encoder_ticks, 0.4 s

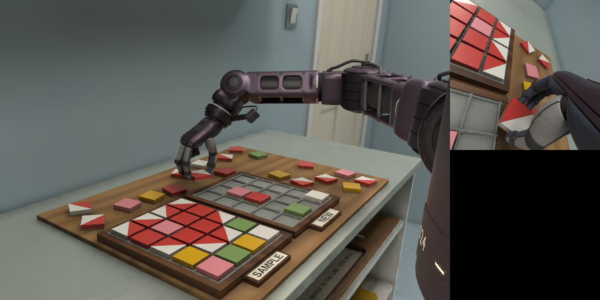R joints 95 82 -100 79 120 -60 -52, 468 -432 65, 0 0 -100, 76 65 0, 35, tips 12 14 105, 21 62 106, 6 62 105, -8 35 47, -18 35 43. Torso joints 571. Base. Camera 260 401 360, 17 -95 -27, -98 -19 4
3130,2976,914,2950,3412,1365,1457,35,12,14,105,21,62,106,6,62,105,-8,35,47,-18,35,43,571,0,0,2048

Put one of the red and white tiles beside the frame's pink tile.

3100,2995,936,2889,3495,1217,1187,21,13,27,103,20,55,105,5,56,104,-8,35,47,-18,34,44,571,0,0,2048
